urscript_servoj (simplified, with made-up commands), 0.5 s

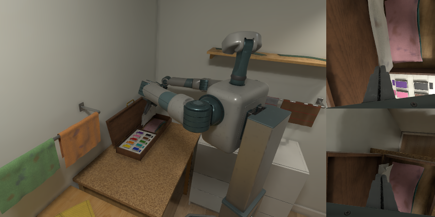R joints 74 23 -76 50 74 -63 -90, 878 -223 184, 35 17 -92, -84 -39 -39, 2. L joints 87 -7 -112 50 78 -69 -1, 796 -49 184, 35 17 -92, -84 -39 -39, 2. Torso joints 879. Base. Camera -311 785 910, 66 -61 -44, -67 -74 4
right: servoj([1.2952, 0.4054, -1.3227, 0.8700, 1.2866, -1.1044, -1.5627])
right: rq_move(250)
left: servoj([1.5232, -0.1244, -1.9609, 0.8714, 1.3611, -1.2105, -0.0206])
left: rq_move(250)
set_torso([0.879])
set_base([0.000, 0.000, 0.0000])

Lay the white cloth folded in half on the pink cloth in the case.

right: servoj([1.2315, 0.3649, -1.3177, 0.7763, 1.2812, -0.9764, -1.6235])
right: rq_move(255)
left: servoj([1.4416, -0.1578, -2.0030, 0.7870, 1.2750, -1.1421, -0.0012])
left: rq_move(253)
set_torso([0.881])
